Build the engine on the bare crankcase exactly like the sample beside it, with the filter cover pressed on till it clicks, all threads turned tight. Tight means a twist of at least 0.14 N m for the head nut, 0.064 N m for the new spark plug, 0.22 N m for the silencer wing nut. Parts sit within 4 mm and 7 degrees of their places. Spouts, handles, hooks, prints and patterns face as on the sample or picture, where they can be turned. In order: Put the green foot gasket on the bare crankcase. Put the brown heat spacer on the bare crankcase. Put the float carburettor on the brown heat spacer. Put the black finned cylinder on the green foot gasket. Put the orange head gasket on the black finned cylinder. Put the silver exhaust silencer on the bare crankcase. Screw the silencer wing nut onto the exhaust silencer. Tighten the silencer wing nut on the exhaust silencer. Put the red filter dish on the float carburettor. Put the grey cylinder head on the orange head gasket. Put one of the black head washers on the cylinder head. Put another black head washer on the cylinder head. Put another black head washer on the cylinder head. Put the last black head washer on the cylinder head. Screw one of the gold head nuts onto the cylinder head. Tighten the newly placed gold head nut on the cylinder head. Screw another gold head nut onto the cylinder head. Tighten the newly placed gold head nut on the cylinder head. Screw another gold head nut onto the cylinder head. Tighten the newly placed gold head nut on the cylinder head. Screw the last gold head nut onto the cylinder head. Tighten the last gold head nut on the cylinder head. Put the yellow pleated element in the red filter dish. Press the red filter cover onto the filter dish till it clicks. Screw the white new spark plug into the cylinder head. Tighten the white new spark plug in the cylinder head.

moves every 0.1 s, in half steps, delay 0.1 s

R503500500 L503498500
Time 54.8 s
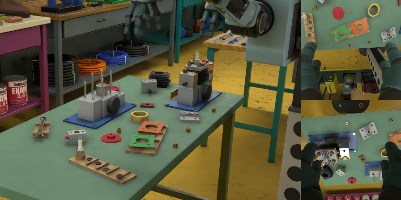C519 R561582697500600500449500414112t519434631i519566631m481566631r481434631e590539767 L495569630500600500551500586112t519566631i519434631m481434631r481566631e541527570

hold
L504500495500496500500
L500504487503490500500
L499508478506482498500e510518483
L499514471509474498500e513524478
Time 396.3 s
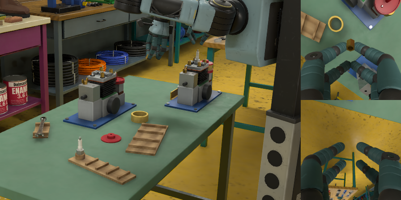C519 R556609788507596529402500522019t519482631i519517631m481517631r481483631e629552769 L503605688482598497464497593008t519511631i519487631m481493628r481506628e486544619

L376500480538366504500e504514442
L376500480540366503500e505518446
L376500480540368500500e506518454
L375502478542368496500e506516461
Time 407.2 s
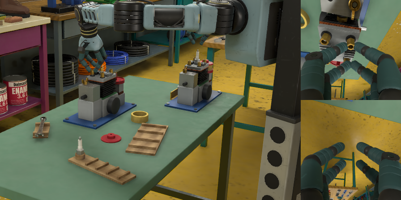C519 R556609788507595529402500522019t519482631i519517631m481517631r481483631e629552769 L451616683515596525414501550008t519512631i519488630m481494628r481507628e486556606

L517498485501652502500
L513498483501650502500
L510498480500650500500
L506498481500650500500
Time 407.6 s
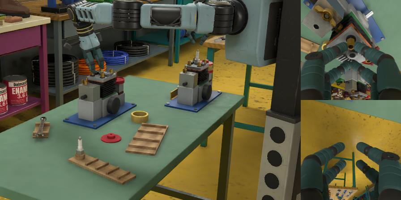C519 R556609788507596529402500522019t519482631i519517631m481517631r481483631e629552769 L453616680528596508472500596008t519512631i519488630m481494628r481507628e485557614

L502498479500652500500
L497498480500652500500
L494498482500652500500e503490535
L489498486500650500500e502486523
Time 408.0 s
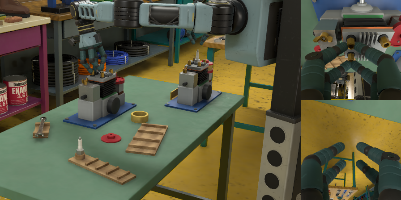C519 R556609788507596529402500522019t519482631i519517631m481517631r481483631e629552769 L452617676522596481565500576008t519512631i519488631m481494628r481507628e485556624

L486498488500650500500e502482509
L484498492500650500500e501484494
L484498495498650501500e500488480
L483498500498650501500
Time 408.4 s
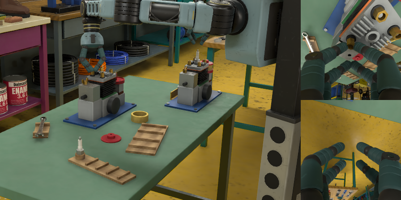C519 R556609788507596529403500522019t519482631i519517631m481517631r481483631e629553769 L449617675500596471600500499008t519512631i519488631m481494628r481507628e485553623

L485498503500650500500
L486498508500650500500
L490498510500644500500
L494498509500602500500
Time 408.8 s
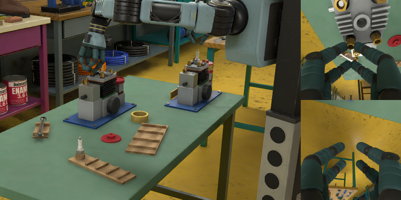C519 R556609788507596529402500522019t519482631i519517631m481517631r481483631e629553769 L446617676478596481564500423008t519512631i519487631m481494628r481507628e485553615

L499498506500556500500
hold
hold
hold
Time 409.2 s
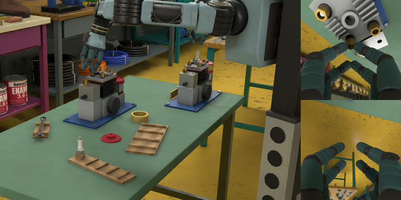C519 R556609788507596529402500522019t519482631i519517631m481517631r481483631e629553769 L445617677474596487543500410008t519512631i519487631m481494628r481507628e485553612

hold
L502494499500494500500t500496499i500506498m500503499r500498499
L503492498500480500500t500501500i500501500m500499500r500499500
L507488492500440500500t500502500i500498500m500498500r500502500
L509488488500398500500t500504500i500496500m500496500r500504500
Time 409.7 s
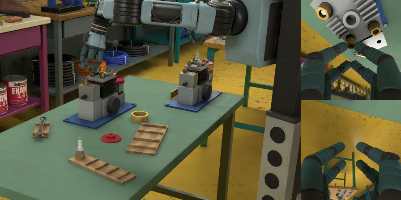C519 R556609788507596529402500522019t519482631i519517631m481517631r481483631e629553769 L445616677475596484554500416011t519513631i519487631m481493629r481507629e485553614

L513492488500368500500r500504500
L517496490500354500500t500503500m500496501r500504501e498504558
L522498493498350501500m500494502r500505502e501504552
L522498496498350501500m500494502r500505502e502504543
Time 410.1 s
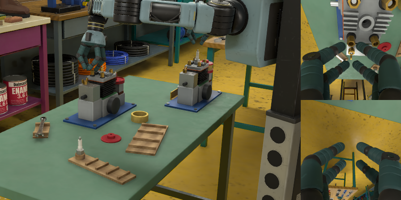C519 R556609788507596529402500522019t519482631i519517631m481517631r481483631e629553769 L447615675491596473595500469017t519516631i519483631m481490629r481511629e485553620

L521498502498350501500m500495502r500505502
L521498505500350500500m500496501
L519498509500348500500
L516498511500350500500
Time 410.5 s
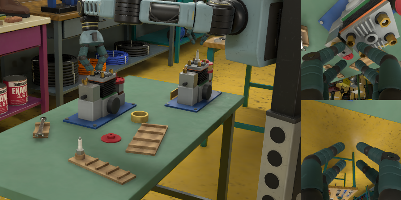C519 R556609788507596529402500522019t519482631i519517631m481517631r481483631e629553769 L451615676518596477578500562018t519517631i519483631m481484631r481516631e485555625

L512498513500350500500r500501500
L509498516500350500500
L505498516500348500500
L500498517500348500500e503500443
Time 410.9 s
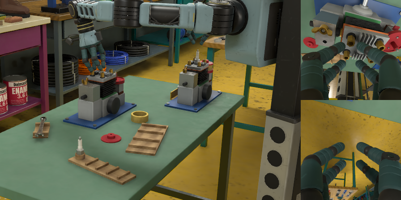C519 R556609788507596529402500522019t519482631i519517631m481517631r481483631e629553769 L453615678529596496514500599018t519517631i519483631m481483631r481517631e485556621

L496498515500348500500e504496438
L493498515500348500500e506492438
L490498513502348499500
L487498510502350499500
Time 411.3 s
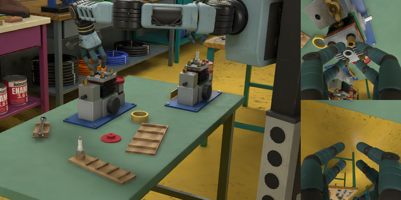C519 R556609788507596529403500522019t519482631i519517631m481517631r481483631e629553769 L452615682521596519432500574018t519517631i519483631m481483631r481517631e485556610

L485498506502350499500
L485498503502350499500
L484498499502348499500
L486498495503348500500
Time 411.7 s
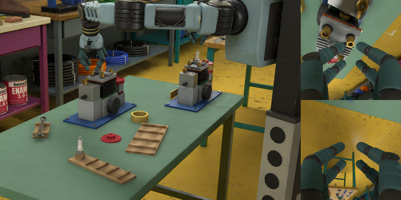C519 R556609788507596529403500522019t519482631i519517631m481517631r481483631e629553769 L448615683499596528400500496018t519517631i519483631m481483631r481517631e487555601

L488504491501348502500e499488506
L492510489501356502500
L496508491501398502500
L498504494500444500500
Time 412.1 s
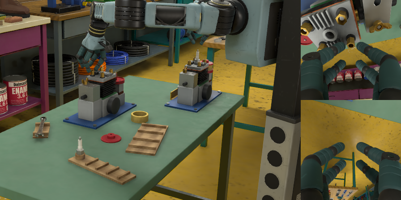C519 R556609788507596529403500522019t519482631i519517631m481517631r481483631e629552769 L446616682477596518437500422018t519517631i519483631m481483631r481517631e487554601

hold
L502500496500494500500
L503498498
hold
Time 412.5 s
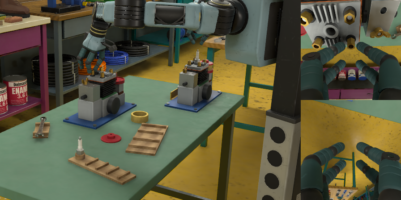C519 R556609788507596529402500522019t519482631i519517631m481517631r481483631e629552769 L445617681474596514450500413018t519517631i519483631m481483631r481517631e487553602

hold
L502498499500502500500t499495500i500505500m500505500r500495500
hold
L502500499500504500500t500495500i500505500m500505500r500495500
L503500500500504500500t500498499i500503499m500503499r500497499
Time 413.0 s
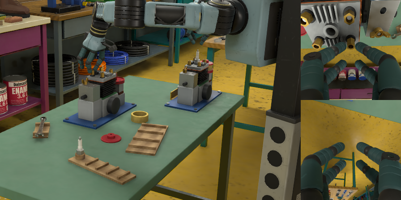C519 R556609788507596529402500522019t519482631i519517631m481517631r481483631e629552769 L445616681475596515450500414012t518514631i519486631m481486631r481514631e487553602

L503500500500504500500t500495498i500508497m500506497r500493497
L503498500500512500500t500492496i500513494m500510495r500489495
L506498505500552500500m500510495
L510498510500598500500t500492497i500513495m500508497r500492497
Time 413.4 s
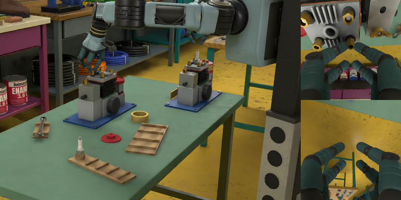C519 R556609788507596529402500522019t519482631i519517631m481517631r481483631e629552769 L445617681476596516445500416008t519512630i519487631m481493628r481506628e487554601

L514498509502632499500
L518498507502646499500
L521498505503650500500i500512495
L521498502501652502500e493506530
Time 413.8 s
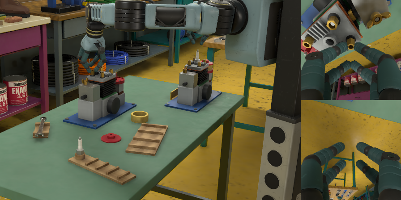C519 R556609788507596529402500522019t519482631i519517631m481517631r481483631e629552769 L448617683493596528403501474008t519512631i519488631m481494628r481506629e487556600

L520498497501652502500e490502544
L520498493501652502500e487504557
L519498489503652500500e487504567
L517498485502654499500
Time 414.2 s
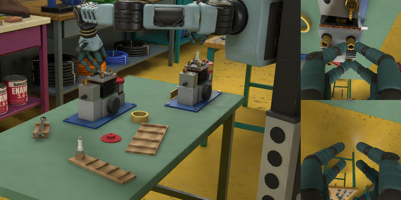C519 R556609788507595529402500522019t519482631i519517631m481517631r481483631e629553769 L451617682517596523418500558008t519512631i519488631m481494628r481506629e485556608

L513498483500654500500
L511498482500652500500
L506498481501652502500
L503498480500652500500
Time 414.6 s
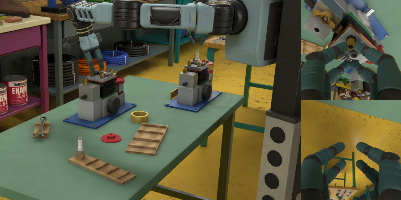C519 R556609788507596529402500522019t519482631i519517631m481517631r481483631e629552769 L453617679529596502493500600008t519512631i519488631m481494628r481506629e485557619

L497498480500652500500
L494498482500652500500
L489498486500652500500e502490523
L488498487500652500500e500486507
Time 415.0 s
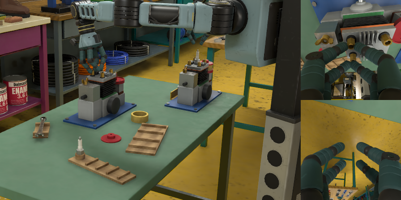C519 R556609788507596529402500522019t519482631i519517631m481517631r481483631e629552769 L452617676523596482564500577008t519512631i519488631m481494628r481506629e485556624

L486498491500652500500e499484496
L484498495500652500500
L484498499500652500500
L485498503500652500500
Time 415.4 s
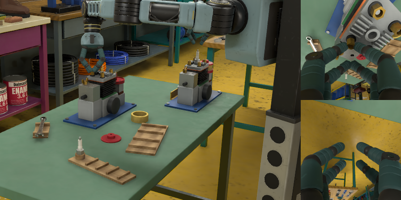C519 R556609788507596529403500522019t519482631i519517631m481517631r481483631e629552769 L449617675500596471600500499008t519512631i519488631m481494628r481506629e485554623

L486498508500650500500
L491498512500642500500
L494498509500602500500
L499498506500556500500
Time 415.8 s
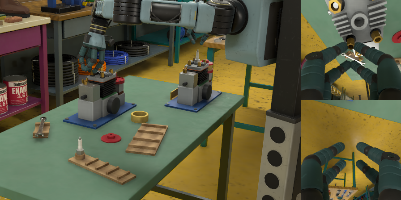C519 R556609788507596529402500522019t519482631i519517631m481517631r481483631e629552769 L445617677476596483557500418008t519512631i519488631m481494628r481506629e485553614

hold
hold
hold
hold
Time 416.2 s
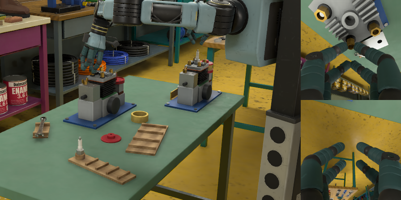C519 R556609788507596529402500522019t519482631i519517631m481517631r481483631e629552769 L445617677474596487544500410008t519512631i519488631m481494628r481506629e485553613

L503494498501494502500t500496499i500507498m500503499r500497499
L503492498500482500500t500501500i500501500m500499500r500499500
L505488494500444500500t500502500i500498500m500498500r500502500
L509488488500402500500t500504500i500496500m500496500r500504500e497494547
L513492488500372500500
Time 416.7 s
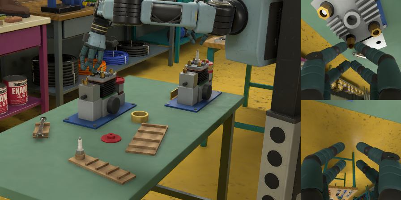C519 R556609788507596529402500522019t519482631i519517631m481517631r481483631e629552769 L445616677476596484553500415011t519513631i519487631m481492629r481507629e485553614

L517496490500360500500m500495501r500506501
L520496493500356500500m500495502r500506502
L521498495498356501500t500501500m500495502r500506502
L520498500498356501500m500496501r500505501
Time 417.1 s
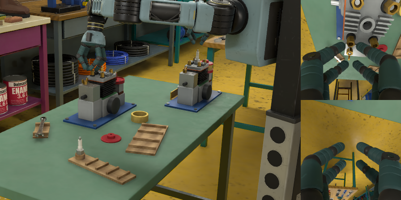C519 R556609788507596529402500522019t519482631i519517631m481517631r481483631e629552769 L448615675494596472597499476017t519516631i519483631m481488629r481512630e485553621

L520498503498356501500m500497501
L519498509500356500500
L517498510500356500500m500498501
Re497500500 L514498512500354500500e499504486
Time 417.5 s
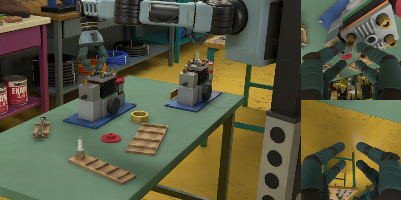C519 R556609788507596529402500522019t519482631i519517631m481517631r481483631e629552769 L451615676517596476583500556018t519517631i519483631m481484631r481517631e485555625

L510498513500354500500m500499500
L506498515500354500500
L502498516500356500500
L499498516500356500500
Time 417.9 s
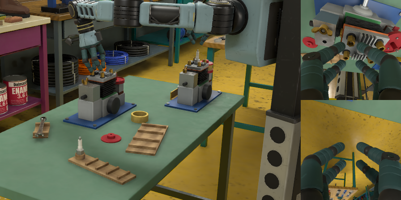C519 R556609788507596529402500522019t519482631i519517631m481517631r481483631e629552769 L453615678529596496513500599018t519517631i519483631m481483631r481517631e485556620

L496498515500356500500
L492498513502354499500
L490500513502354499500e510492446
L488504507502354499500
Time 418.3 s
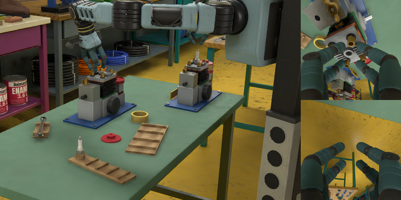C519 R556609788507596529402500522019t519482631i519517631m481517631r481483631e629552769 L452615682521596519435500576018t519517631i519483631m481483631r481517631e485556609

L487510502502362499500
L492508499502402499500
L497504500502446499500
hold
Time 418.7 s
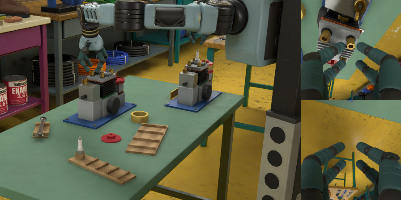C519 R556609788507596529403500522019t519482631i519517631m481517631r481483631e629552769 L449617683501596529400500505018t519517631i519483631m481483631r481517631e487555601

hold
hold
hold
L502498499500504500500t500495500i500506500m500505500r500496500
hold
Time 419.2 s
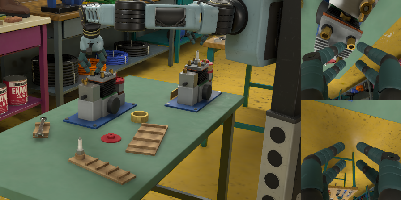C519 R556609788507596529402500522019t519482631i519517631m481517631r481483631e629552769 L449617683500596529400500501017t519516631i519484631m481483631r481517631e487555601

L503498500500506500500t500495500m500505500
Lt500499500i500502499m500501500r500500501
L503500500500506500500t500497498i500506497m500504498r500496498
L504500499500512500500t500494497i500511495m500509496r500491496
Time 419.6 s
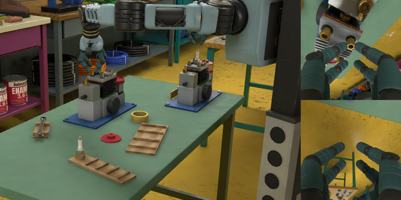C519 R556609788507596529402500522019t519482631i519517631m481517631r481483631e629552769 L449617683501596529400500503011t519513631i519487632m481487631r481514631e487555601

L509498498500550500500t500492496i500514494m500511495r500488495
L513498498500592500500t500493497r500491496
L516498495500624500500t500492497
L518498491501638502500
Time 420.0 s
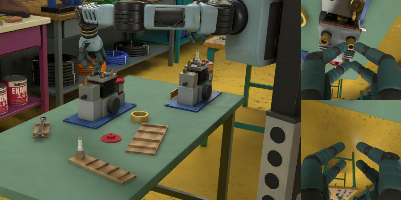C519 R556609788507596529402500522019t519482631i519517631m481517631r481483631e629552769 L450617683511596527406501535008t519512630i519488631m481494628r481507628e486556603

Re497502500 L516498488501644502500e490500567
L515498487500644500500
L511498484500644500500
L507498482500644500500
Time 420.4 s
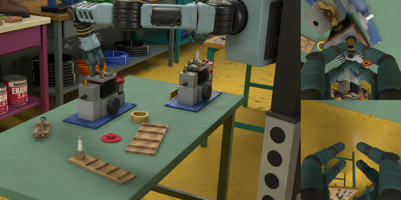C519 R556609788507595529402500522019t519482631i519517631m481517631r481483631e629552769 L453617681527596511462500592008t519512630i519488631m481494628r481507628e485556612

L504498482500644500500
L501498482500644500500
L497498482500644500500
L493498483500644500500
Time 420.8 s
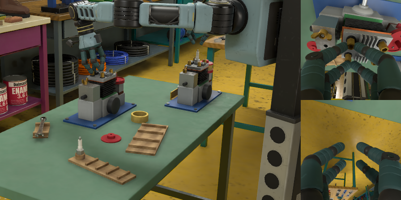C519 R556609788507596529402500522019t519482631i519517631m481517631r481483631e629552769 L452617677525596485552500586008t519512630i519488631m481494628r481507628e485556624

L490498487500644500500
L487498490500644500500e502484503
L487498492500644500500
L485498496500644500500
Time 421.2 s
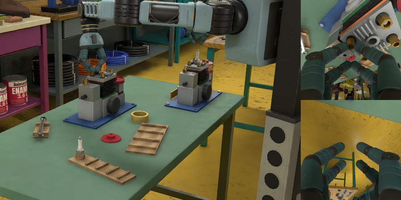C519 R556609788507596529402500522019t519482631i519517631m481517631r481483631e629552769 L450617675509596472596500529008t519512630i519488631m481494628r481507628e485555625

L484498499500644500500
L485498503500644500500
L488498507500644500500
L490498510500636500500
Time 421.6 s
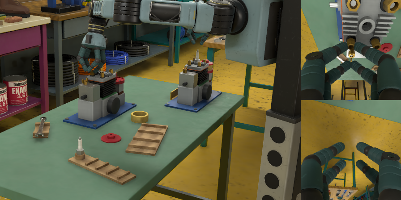C519 R556609788507596529403500522019t519482631i519517631m481517631r481483631e629552769 L447617675485596475586500449008t519512630i519488631m481494628r481507628e485553620

L496498508500598500500
hold
L501498502
L503498500500504500500
